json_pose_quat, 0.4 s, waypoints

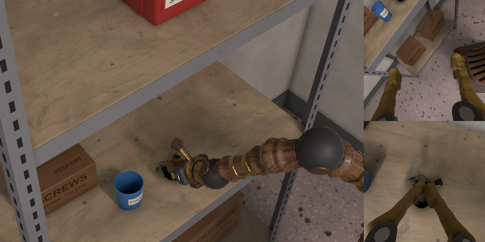R 558 -391 703, 47 -59 -66, -78 -62 0, 0. L 405 86 782, 21 -70 -68, -98 -11 -18, 100. Camera 567 597 1953, -1 -68 -74, -100 -4 6
{"right": {"position": [0.558, -0.391, 0.703], "rotation": [0.182, 0.820, -0.395, 0.372], "gripper": 0.000}, "left": {"position": [0.405, 0.086, 0.782], "rotation": [0.199, 0.659, -0.637, 0.348], "gripper": 0.100}}

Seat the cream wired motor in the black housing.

{"right": {"position": [0.558, -0.391, 0.695], "rotation": [0.180, 0.820, -0.396, 0.373]}, "left": {"position": [0.404, 0.087, 0.783], "rotation": [0.198, 0.659, -0.637, 0.348]}}
